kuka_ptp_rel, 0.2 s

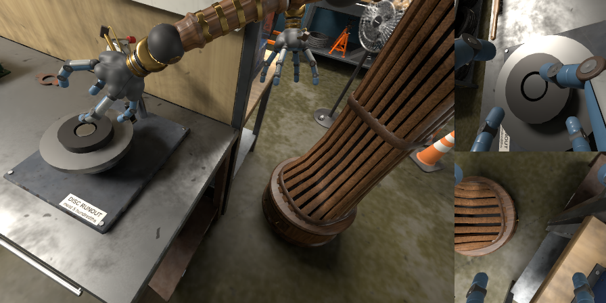R joints 91 71 -121 145 64 -61 114, 378 -179 1074, 10 49 -86, 57 -74 -35, 195, tips 0 -110 179, 109 0 179, 0 109 179, -109 0 179. L joints -37 84 118 37 -67 -23 47, 1063 -128 1145, 75 -28 -60, -27 -96 12, 77, tips 0 30 179, 67 0 179, 0 -67 179, -97 -3 182. Torso joints 538. Camera 917 459 1559, -28 -57 -77, -94 34 9

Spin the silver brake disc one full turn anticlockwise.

R: PTP_REL {A1 -0.02, A2 -0.08, A3 -0.08, A4 -0.05, A5 -0.11, A6 0.00, A7 0.06}
L: PTP_REL {A1 1.25, A2 0.30, A3 -1.78, A4 1.03, A5 -1.74, A6 -2.45, A7 0.74}
L: GRIP(77.5)
L: SET_ring({ring_x -1.5, ring_y 2.7, ring_z 0.0})
